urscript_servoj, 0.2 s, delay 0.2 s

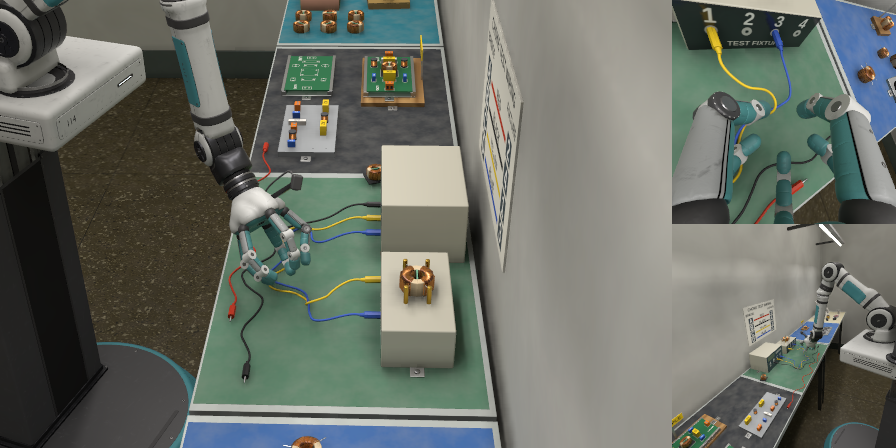R joints 0 44 127 34 -40 102, 598 -95 86, 64 -37 -67, -66 -72 -23, 57, tips 0 -36 146, 34 -11 146, 22 29 146, -22 30 146, -34 -11 146. Torso joints 777. Base. Camera 1148 -1272 1037, -30 78 -55, 94 35 -1
servoj([0.0083, 0.7730, 2.2115, 0.6009, -0.6990, 1.7736])
rq_move(163)
set_thumb([0.000, -0.036, 0.146])
set_index([0.034, -0.011, 0.146])
set_middle([0.022, 0.029, 0.146])
set_ring([-0.022, 0.030, 0.146])
set_little([-0.034, -0.011, 0.146])
set_torso([0.777])
set_base([0.000, 0.000, 0.0000])

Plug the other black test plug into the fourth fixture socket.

servoj([0.1786, 0.8352, 2.0298, 0.9575, -0.6011, 1.5633])
set_thumb([0.000, -0.037, 0.146])
set_little([-0.035, -0.011, 0.146])
